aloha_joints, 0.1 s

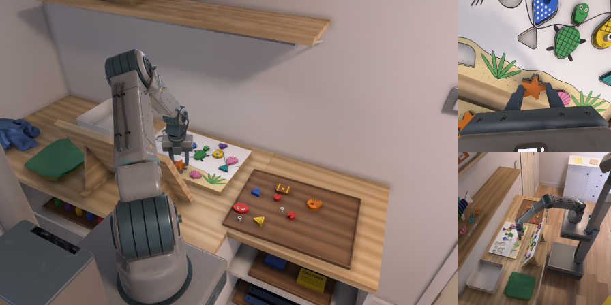R joints -43 58 -21 89 31 35 -21, 574 281 57, 7 3 -100, 46 -89 1, 45. Torso joints 612. Base. Camera -261 -325 861, 73 34 -59, 44 -90 2
[-0.747, 1.016, -0.365, 1.545, 0.537, 0.606, -0.361, 0.41, 0.612, 0.000, 0.000, 0.000]

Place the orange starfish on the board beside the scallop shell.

[-0.739, 1.033, -0.351, 1.545, 0.540, 0.585, -0.372, 0.32, 0.612, 0.000, 0.000, 0.000]
